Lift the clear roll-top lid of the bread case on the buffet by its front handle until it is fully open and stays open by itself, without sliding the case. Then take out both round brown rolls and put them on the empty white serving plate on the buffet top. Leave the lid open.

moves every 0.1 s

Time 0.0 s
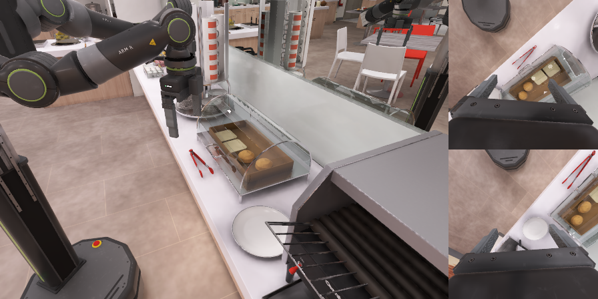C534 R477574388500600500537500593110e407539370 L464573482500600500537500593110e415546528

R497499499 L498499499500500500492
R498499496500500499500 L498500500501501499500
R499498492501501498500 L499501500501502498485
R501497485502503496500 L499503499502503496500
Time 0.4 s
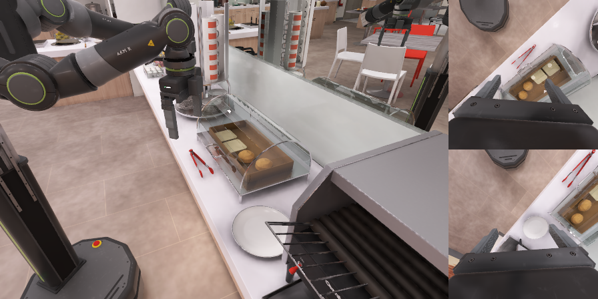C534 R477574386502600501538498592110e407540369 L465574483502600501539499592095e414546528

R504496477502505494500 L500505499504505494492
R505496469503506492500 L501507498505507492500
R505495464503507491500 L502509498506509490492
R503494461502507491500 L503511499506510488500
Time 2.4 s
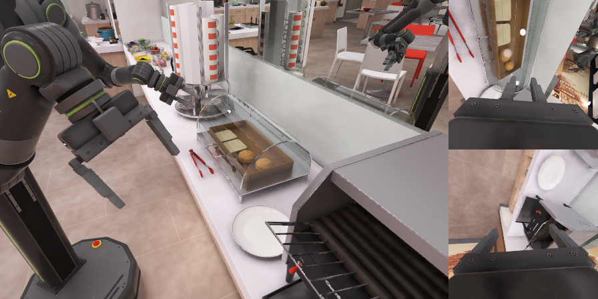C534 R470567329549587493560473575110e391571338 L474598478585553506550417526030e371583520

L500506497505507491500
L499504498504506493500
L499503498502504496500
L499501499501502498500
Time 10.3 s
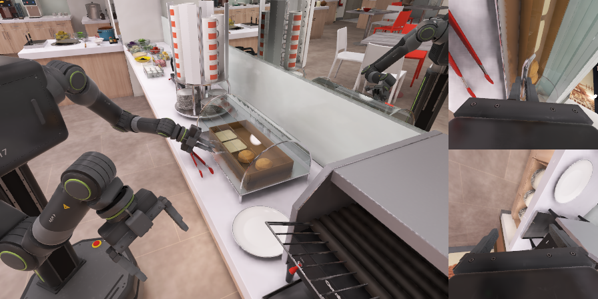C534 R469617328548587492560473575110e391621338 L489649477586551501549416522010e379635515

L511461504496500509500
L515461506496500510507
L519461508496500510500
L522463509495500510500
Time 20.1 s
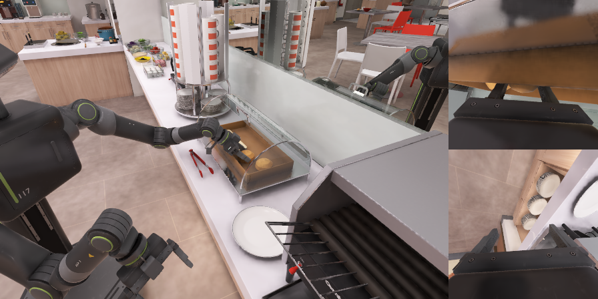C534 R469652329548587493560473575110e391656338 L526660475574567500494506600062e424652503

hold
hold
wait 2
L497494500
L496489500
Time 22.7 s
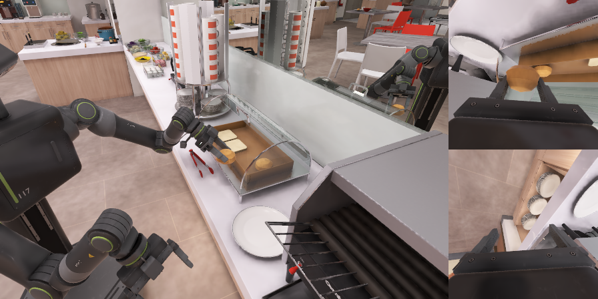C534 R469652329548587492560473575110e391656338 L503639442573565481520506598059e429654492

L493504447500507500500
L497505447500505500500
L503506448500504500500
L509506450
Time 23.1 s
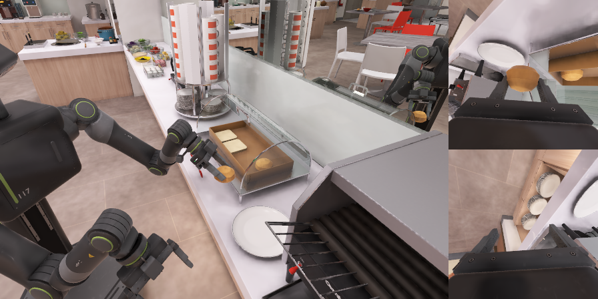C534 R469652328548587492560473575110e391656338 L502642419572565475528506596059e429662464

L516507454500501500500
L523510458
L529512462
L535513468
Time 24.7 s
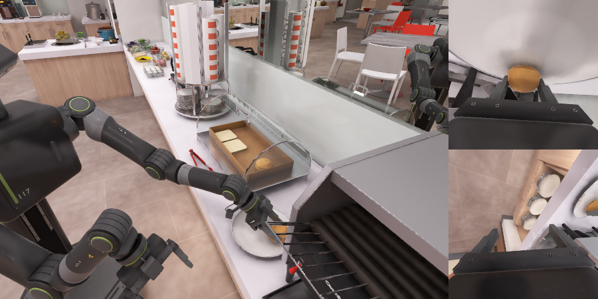C534 R469652328549587493560473575110e391656338 L545670381570567474529506596059e442635430

hold
hold
hold
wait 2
L498499503
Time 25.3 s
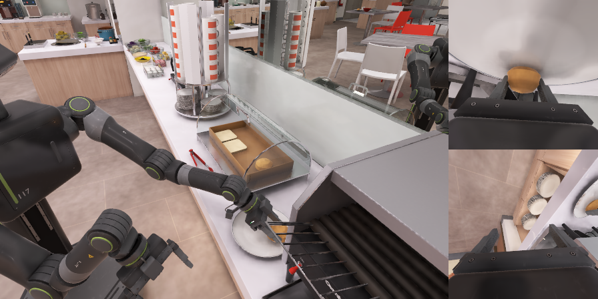C534 R469652328549587493560473575110e391656338 L545671381570567474529507596059e442636430

hold
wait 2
L498498501500500500528
hold
hold
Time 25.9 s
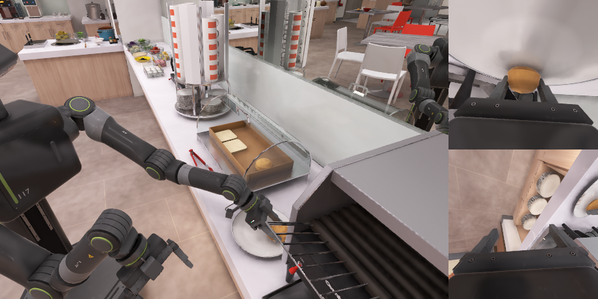C534 R469652328549587493560473575110e391656338 L545671382570567474529507596064e442636430

hold
L497498500
hold
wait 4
L498498500
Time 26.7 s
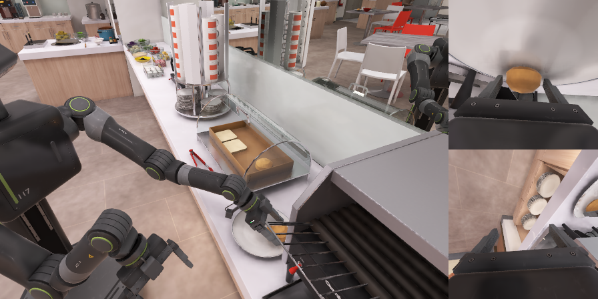C534 R469652328549587493560473575110e391656338 L545671382570567474529507596087e441636430

hold
hold
hold
L496495502
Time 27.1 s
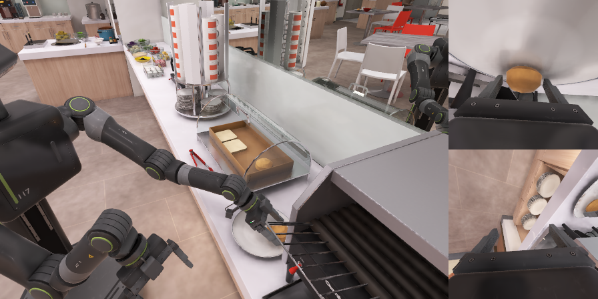C534 R469652328549587493560473575110e391656338 L545671382570567474529507596087e442636430

L493490503500500500497
L489483504
L485477505
L478472508
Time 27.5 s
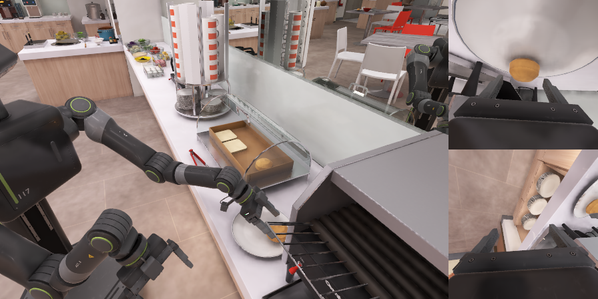C534 R469652328548587493560473575110e391656338 L540662384570567474529507596084e440641433

L472470510501500499496
L466471512501500498500
L461473514500500498500
L459475518500500498500
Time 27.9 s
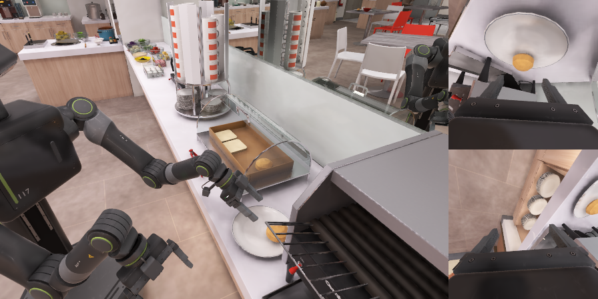C534 R469652328548587493560473575110e391656338 L525650390572565474529505596082e434652437

L459477521500500498500
L461480526500501498500
L465482531501501497500
L472484537501501498500
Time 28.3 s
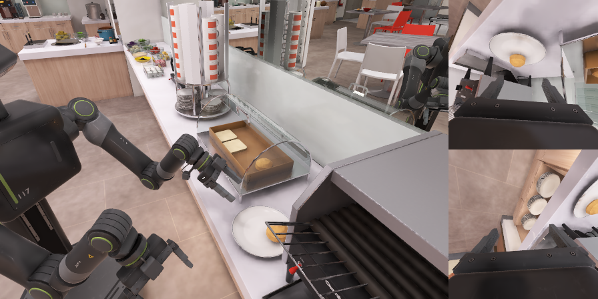C534 R469652328549587493560473575110e391656338 L509641402574562474530504595082e429661445

L479487541500501498500
L489492546
L498496550501500500500
L507499551502499500500
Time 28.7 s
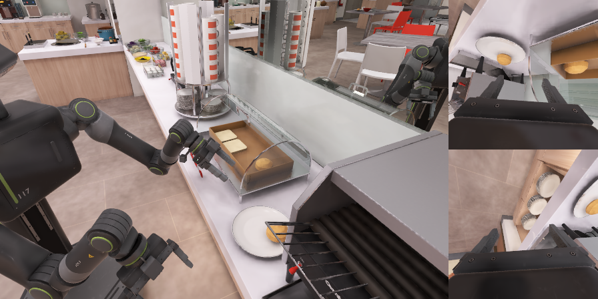C534 R469652329549587493560473575110e391656338 L506639423575561474531502595082e430661467

L513502550
L517505548501498500500
L519506547501498500500
L520508546501498500500
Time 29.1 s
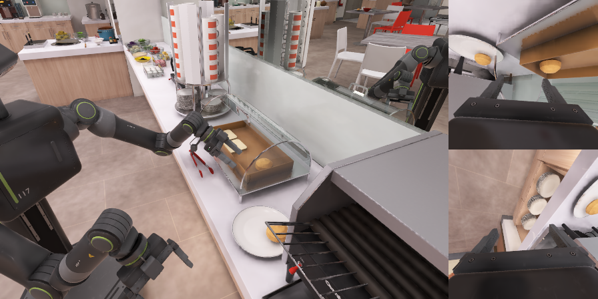C534 R469652329549587493560473575110e391656338 L514641445576561477528501596082e429654492

L520508545501497499500
L517507539
L514506531500498499500
L509504521
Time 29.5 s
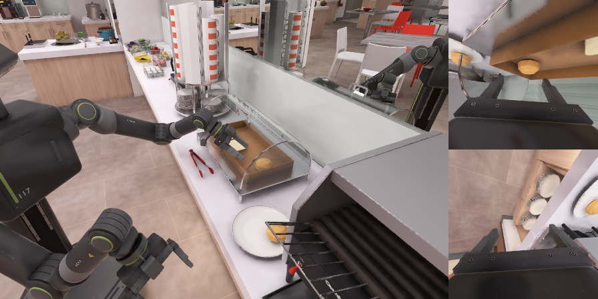C534 R469652329549587493560473575110e391656338 L522645461577561480525500597082e426648505

L505503513501499499500
L502500506
L500499502
hold
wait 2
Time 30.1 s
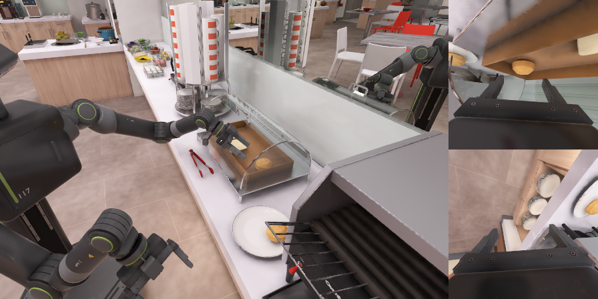C534 R469652329548587492560473575110e391656338 L523646463577560481524499597082e425647507

hold
L499499498
hold
hold
hold
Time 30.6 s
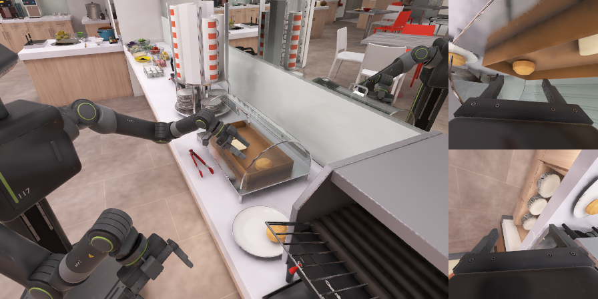C534 R469652329548587493560473575110e391656338 L524646463577560481524499597082e425647507

L507505498500500500503
L516512497500499499500
L525519494499499499500
L530523493499499499500
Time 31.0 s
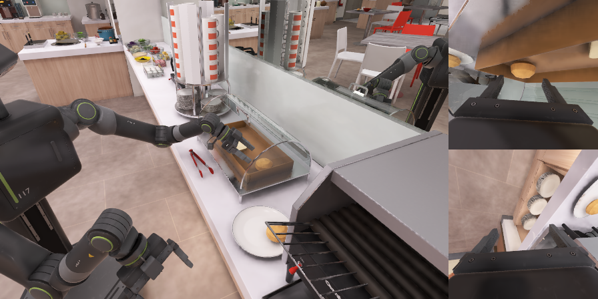C534 R469652329548587492560473575110e391656338 L531651462578560481524500597082e428650500

L528522494500499499503
L523517495
L516511496500500499500
L509507497
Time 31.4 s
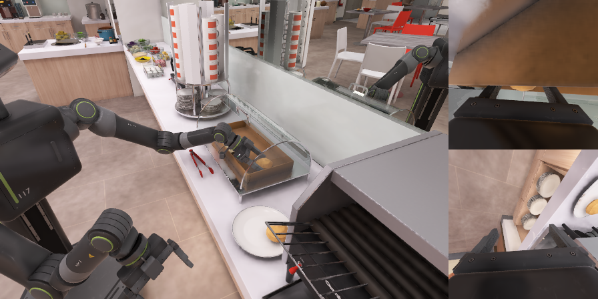C534 R469652329549587492560473575110e391656338 L542660459578559481523500597085e432651491

L504503498
hold
hold
L498498500500500500474
hold
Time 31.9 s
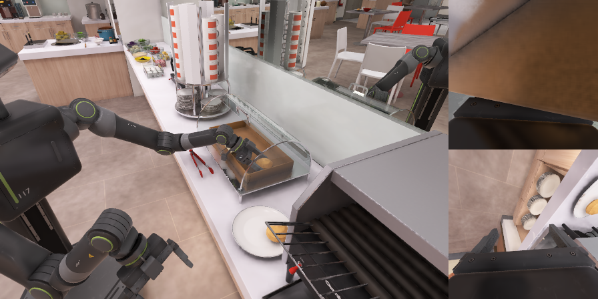C534 R469652329548587493560473575110e391656338 L543661459578559481523500597085e433651490

hold
hold
hold
L499499500500500500497
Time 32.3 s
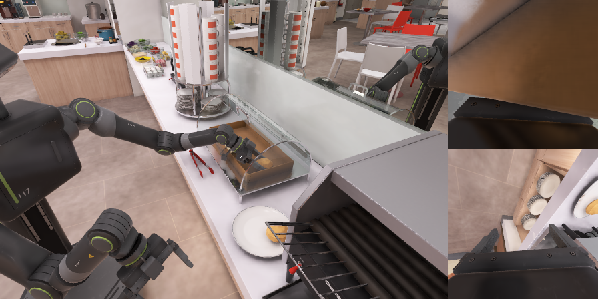C534 R469652329548587493560473575110e391656338 L543661459578559481523500597060e433651490

hold
L499498499
hold
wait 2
L496494500
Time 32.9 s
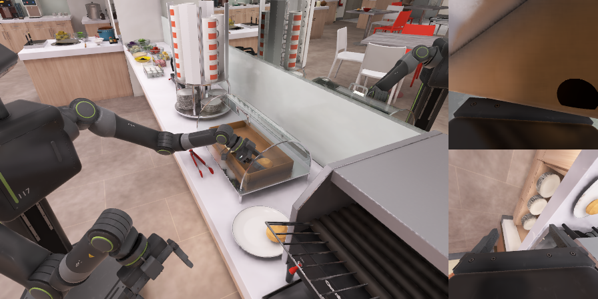C534 R469652329548587493560473575110e391656338 L543661459578559481523500597057e433651490

L493490501
L485484503
L478480504
L474478506
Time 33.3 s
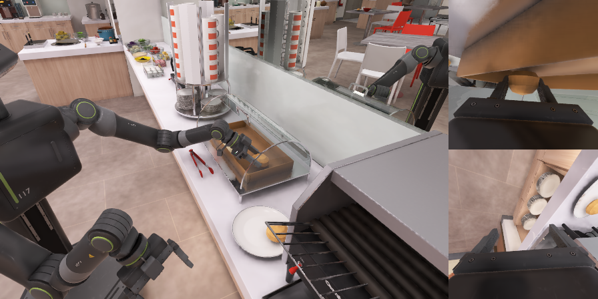C534 R469652329548587493560473575110e391656338 L537655460578559481523500597057e431650495

L473479506
L477482504
L484487503
L491493502
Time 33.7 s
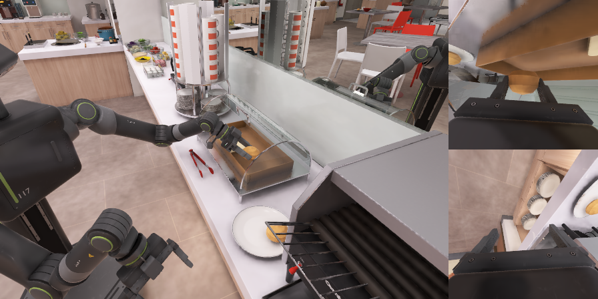C534 R469652329548587493560473575110e391656338 L528648463578559481523500597057e427649503

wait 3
L499498499
hold
L499498500
L499498500
hold
